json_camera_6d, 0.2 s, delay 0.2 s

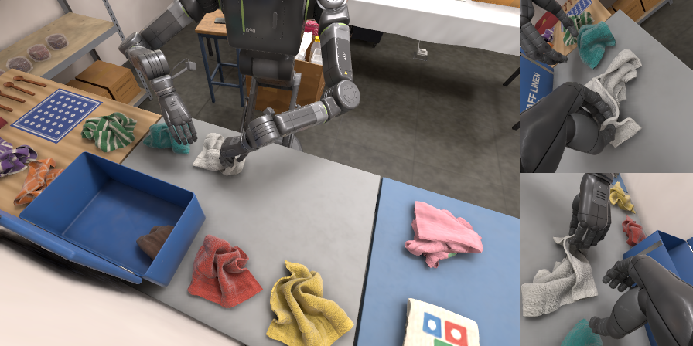R -241 -138 820, 0 55 84, 51 72 -47, 56, tips 15 12 124, 21 82 126, 4 82 126, -12 83 122, -28 84 109. L -80 -48 846, 1 54 84, 94 28 -18, 8, tips 16 -41 121, 21 -62 124, 4 -65 124, -12 -64 122, -28 -66 109. Base. Camera 1514, 0 -54 -84
{"right": {"position": [-0.241, -0.138, 0.820], "rotation": [0.859, -0.430, 0.280, 0.513, 0.720, -0.468], "gripper": 0.056, "thumb": [0.015, 0.012, 0.124], "index": [0.021, 0.082, 0.126], "middle": [0.004, 0.082, 0.126], "ring": [-0.012, 0.083, 0.122], "little": [-0.028, 0.084, 0.109]}, "left": {"position": [-0.080, -0.048, 0.846], "rotation": [0.332, -0.794, 0.510, 0.943, 0.276, -0.184], "gripper": 0.008, "thumb": [0.016, -0.041, 0.121], "index": [0.021, -0.062, 0.124], "middle": [0.004, -0.065, 0.124], "ring": [-0.012, -0.064, 0.122], "little": [-0.028, -0.066, 0.109]}, "base": [0.000, 0.000, 0.000]}

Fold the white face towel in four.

{"right": {"position": [-0.241, -0.138, 0.820], "rotation": [0.859, -0.430, 0.280, 0.513, 0.720, -0.468], "gripper": 0.056, "thumb": [0.015, 0.011, 0.124], "index": [0.021, 0.083, 0.126], "middle": [0.004, 0.083, 0.126], "ring": [-0.012, 0.083, 0.122], "little": [-0.028, 0.085, 0.109]}, "left": {"position": [-0.078, -0.047, 0.846], "rotation": [0.332, -0.794, 0.510, 0.943, 0.276, -0.184], "gripper": 0.000, "thumb": [0.017, -0.049, 0.118], "index": [0.020, -0.056, 0.122], "middle": [0.004, -0.060, 0.123], "ring": [-0.012, -0.061, 0.122], "little": [-0.027, -0.063, 0.109]}, "base": [0.000, 0.000, 0.000]}
